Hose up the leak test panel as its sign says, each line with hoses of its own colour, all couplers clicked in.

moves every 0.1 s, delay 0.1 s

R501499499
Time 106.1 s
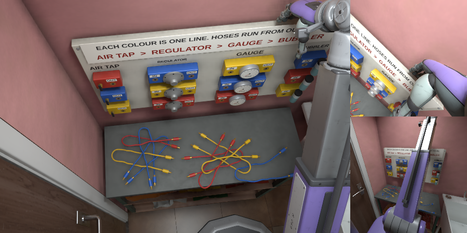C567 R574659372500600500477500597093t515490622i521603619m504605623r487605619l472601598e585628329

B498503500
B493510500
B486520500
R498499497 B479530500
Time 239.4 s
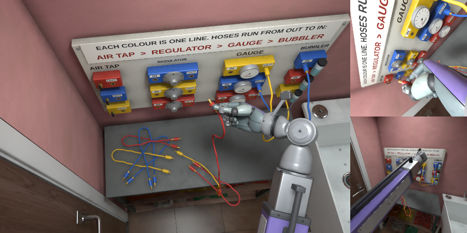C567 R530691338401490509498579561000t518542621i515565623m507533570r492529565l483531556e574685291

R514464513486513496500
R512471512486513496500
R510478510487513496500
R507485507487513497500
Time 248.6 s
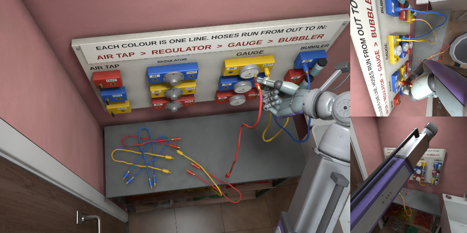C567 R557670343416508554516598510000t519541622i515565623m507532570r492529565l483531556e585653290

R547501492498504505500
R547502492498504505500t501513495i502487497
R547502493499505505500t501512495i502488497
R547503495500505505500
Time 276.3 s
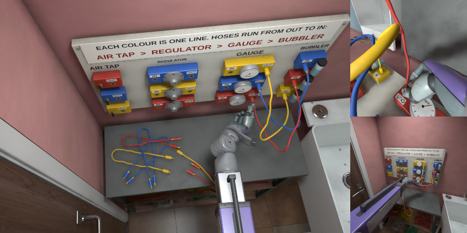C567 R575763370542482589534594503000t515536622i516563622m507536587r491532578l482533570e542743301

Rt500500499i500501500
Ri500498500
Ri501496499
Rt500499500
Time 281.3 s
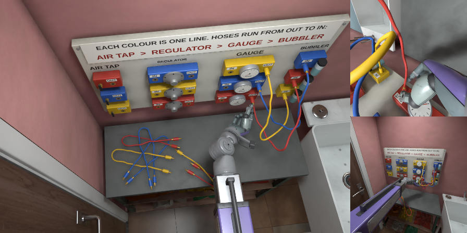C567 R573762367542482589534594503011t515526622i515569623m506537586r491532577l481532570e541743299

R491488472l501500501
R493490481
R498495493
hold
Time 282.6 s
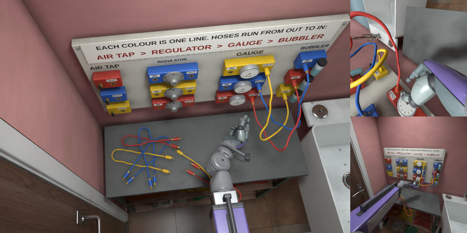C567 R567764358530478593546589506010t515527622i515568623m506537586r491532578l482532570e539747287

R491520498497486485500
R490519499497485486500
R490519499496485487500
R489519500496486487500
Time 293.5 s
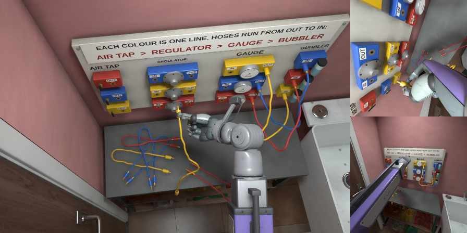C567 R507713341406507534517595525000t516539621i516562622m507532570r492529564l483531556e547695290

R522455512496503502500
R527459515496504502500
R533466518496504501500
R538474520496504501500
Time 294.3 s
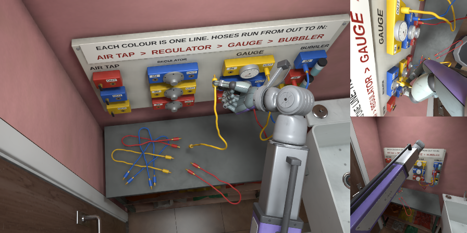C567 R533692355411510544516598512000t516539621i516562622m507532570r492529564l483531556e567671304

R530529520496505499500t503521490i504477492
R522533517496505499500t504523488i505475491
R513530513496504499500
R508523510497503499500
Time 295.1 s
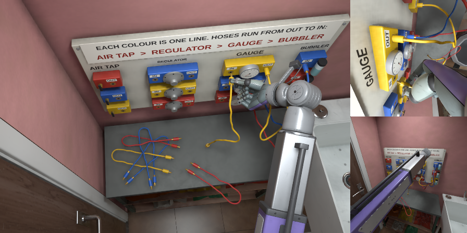C567 R547709366414514550518598502000t515539621i516562622m507532570r492529564l483531556e577683314

hold
Rt503509497
Rt503510496
hold
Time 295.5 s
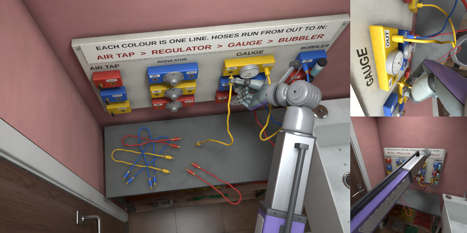C567 R547709366415514550518598502000t515538622i516562622m507532570r492529564l483531556e577683314

hold
R500499499
hold
hold
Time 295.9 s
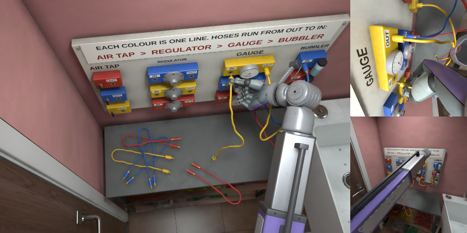C567 R546709366415514550518598502000t515538622i516562622m507532570r492529564l483531556e577683314

hold
hold
hold
hold
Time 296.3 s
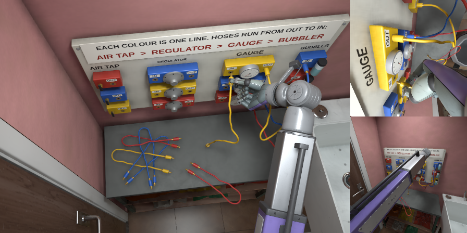C567 R546709366415514550518598502000t515538622i516562622m507532570r492529564l483531556e577683314

hold
Rt504511496i501492498
hold
hold
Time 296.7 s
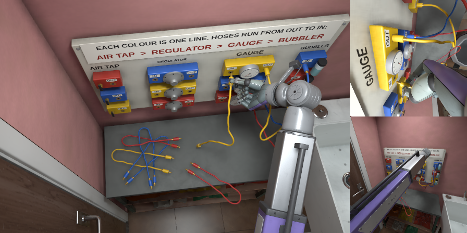C567 R546709366415514550518598502000t515538622i516562622m507532570r492529564l483531556e577683314

hold
hold
R499505503
R498511507
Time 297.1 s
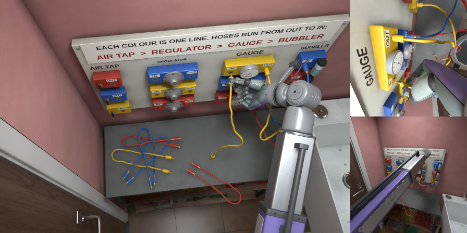C567 R546709366415514550518598502000t516538622i516562622m507532570r492529564l483531556e577683314

R498509507
R500502504
R503498502
R504496501
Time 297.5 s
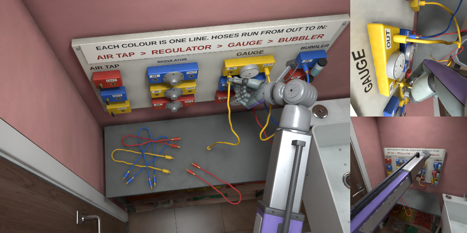C567 R546712368414514550518598502000t516538622i516562622m507532570r492529564l483531556e577685316

R504496502t504513495i501490498
R502497502t505515494i502487497
R501498502t505518492i502484495
Rt505520490i503481494
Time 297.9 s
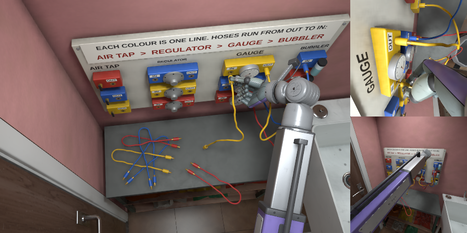C567 R547711369414515550518598502000t516538621i516562622m507532570r492529564l483531556e578684317

Rt506522489i504478492
Rt506523488i505474491
hold
hold
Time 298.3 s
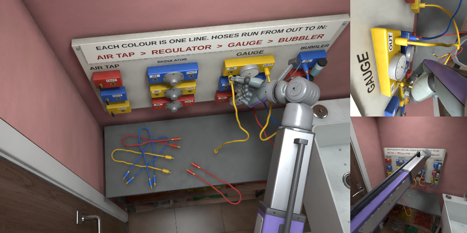C567 R547711369414515550518598502000t516540621i515563622m507532570r492529564l483531556e578684317

hold
hold
hold
hold
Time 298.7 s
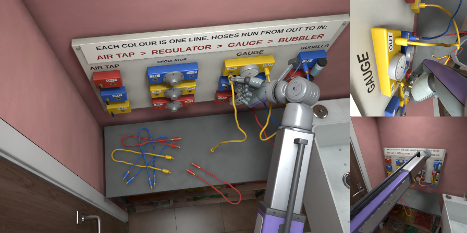C567 R547711369414515550518598502000t516540621i515563622m507532570r492529564l483531556e578684317

hold
hold
hold
Rt505521489
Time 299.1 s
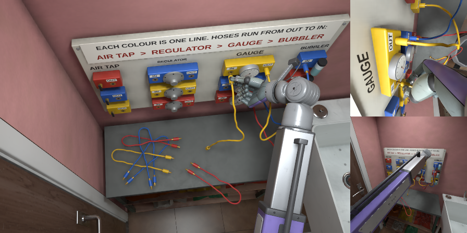C567 R547711369414515550518598502000t516540621i515563622m507532570r492529564l483531556e578684317

hold
hold
hold
hold
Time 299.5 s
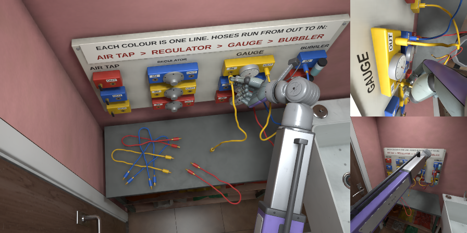C567 R547711369414515550518598502000t516540621i516563622m507532570r492529564l483531556e578684317

R500499498
R500499495
R499500495
R499501498t504515494i503482495
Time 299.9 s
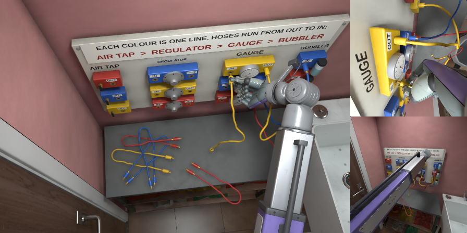C567 R547711368415514550518598502000t517540621i516563622m507532570r492529564l483531556e578684316

R499500501t503507498i501490498
R500499502
R502497501
R504496501t503510496i501491498
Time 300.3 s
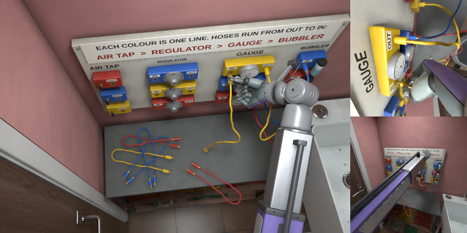C567 R547711368415514550518598502000t517537622i516562622m507532570r492529564l483531556e577685316

R504496502t502512495i501490497
R502497502
Rt503514494i502486496
R500499501t504515494i503482495
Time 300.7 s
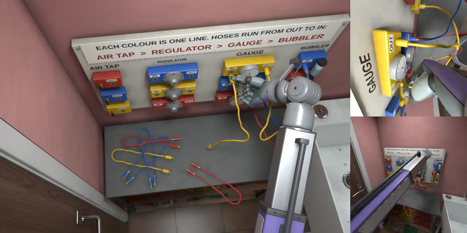C567 R548710369414515550518598502000t516539621i516563622m507532570r492529564l483531556e578684317

Rt504517492i504479493
Rt504520491i504476492
Rt504522489i504473490
Ri504474491
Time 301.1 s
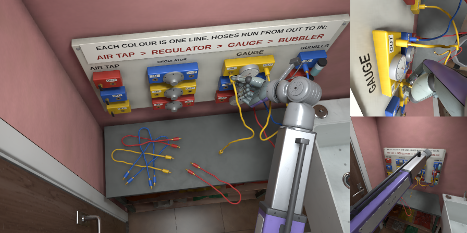C567 R548710369414515550518598502000t517539621i516562622m507532570r492529564l483531556e579684317

hold
Rt503519491i502477492
Rt504515493i502481494
Rt504514494i503483495
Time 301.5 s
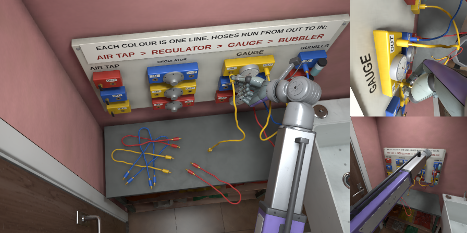C567 R548710369415514550518598502000t516539621i516562622m507532570r492529564l483531556e578684317

Rt503508497i501490498
hold
Rt502508497
hold
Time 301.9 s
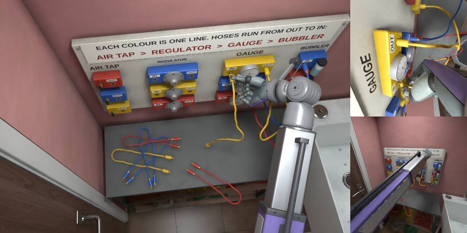C567 R548710369415514550518598502000t517538621i516562622m507532570r492529564l483531556e578684317

hold
hold
R500499496
R501499493
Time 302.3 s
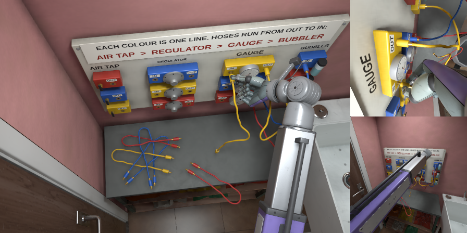C567 R548710369415514550518598502000t517538621i516562622m507532570r492529564l483531556e578684317

R499500494
R498501497
R498501500
R500499502
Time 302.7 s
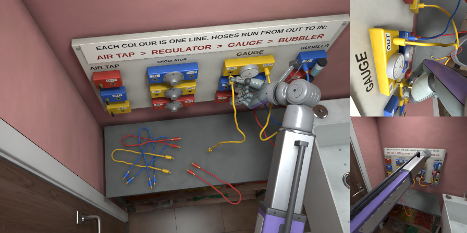C567 R547711368415514550518598502000t516538621i516562622m507532570r492529564l483531556e578684316

R502497502
R504496502
R504496501
R502497501
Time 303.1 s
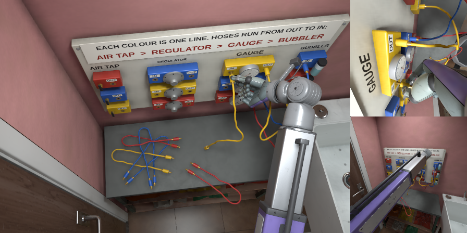C567 R548710369415514550518598502000t516538621i516562622m507532570r492529564l483531556e578684317

hold
R500499501t503513495i502488497
Rt503515494i503485496
Rt503518492i503482494
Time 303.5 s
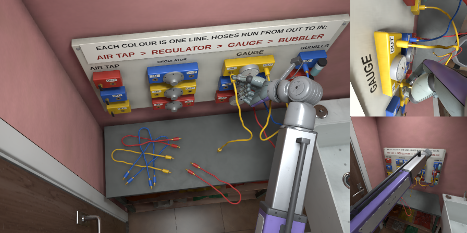C567 R548710369415515550518598502000t516538621i516562622m507532570r492529564l483531556e579683317

R500499500t503519491i503478493
Rt504521490i504475491
Rt505522489i505474491
hold
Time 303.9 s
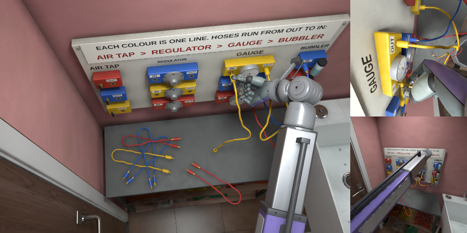C567 R549710369415515550518598502000t516539621i516562622m507532570r492529564l483531556e579683317

R499499501500501500500t504522489
R498500502500503501500
R496499504501504501500
R496498506
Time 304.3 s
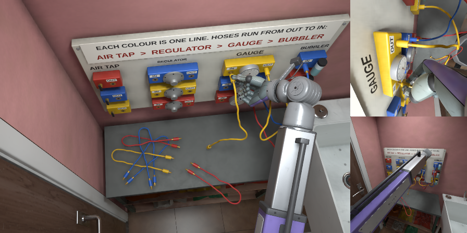C567 R548710370416514552517598502000t516539621i516562622m507532570r492529564l483531556e578684317

R496497506
hold
hold
hold
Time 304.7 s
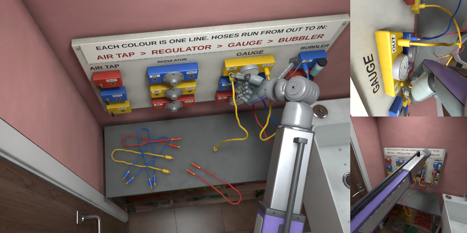C567 R547709371416514553517598502000t517540621i516563622m507532570r492529564l483531556e577684317

hold
hold
Rt503520491i504475491
R499498501t501510496i502488497
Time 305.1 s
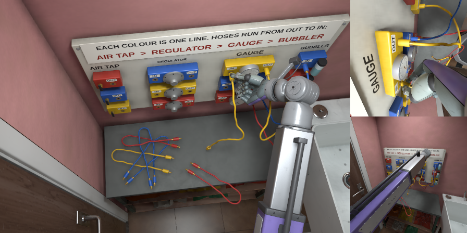C567 R547709371416514553517598501000t517540621i516563622m507532570r492529564l483531556e577684317

R500499499t500499500i499499500r500500501
Ri495499499r500500499
R500499497500501500500t500498500i498499500r500500499
R500502490501505500500i499499500r500500499
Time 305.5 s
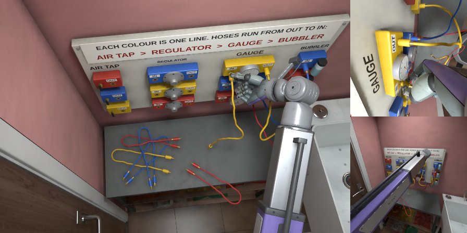C567 R547710371416514553517599502000t516539621i516566623m507532570r492529564l483531556e577684317

R500505483502508500500t500498500i499500500
R500504485502507500500t500496500i499503500
Rt500496500
Rt500494500i500501500m500501507r500500503l500500505
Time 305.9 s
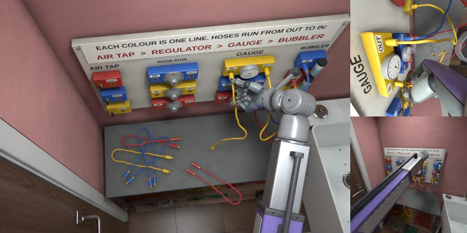C567 R547711366421512561517598502000t517536621i515567623m507532570r492529564l483531556e575686310

Rt499495501i500499500r499501506
Rm500503511l499501507
Rt499498501i500499500m500502508r499500506l500500507
Rm500502505r500500506l500501508
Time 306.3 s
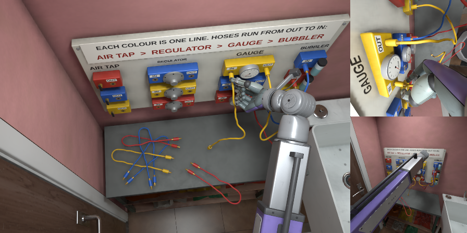C567 R547711367421513561517598502005t516530622i515567623m507534580r492530570l482531562e575686309

Rm500502505r500500505
Rr500501503
R500500500m499501503r500501502l500501502
R500501500l500501502
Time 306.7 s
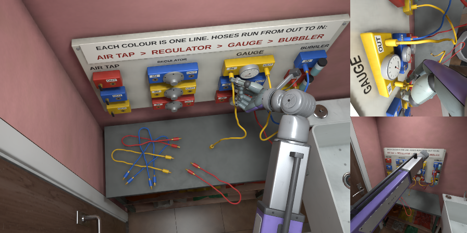C567 R547711367421513561517598502007t515529622i515566623m507536585r492530577l482532569e575686309

Rm500500501
hold
R500499499
hold
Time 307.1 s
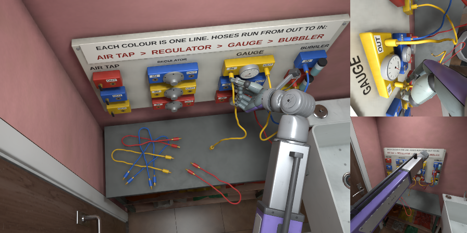C567 R547712367421513561517598502007t515529622i515566623m506536587r492531578l482533570e575686309

hold
Rt499503500i500497500
Rt500505500i501495499
Rt500505500i501495499
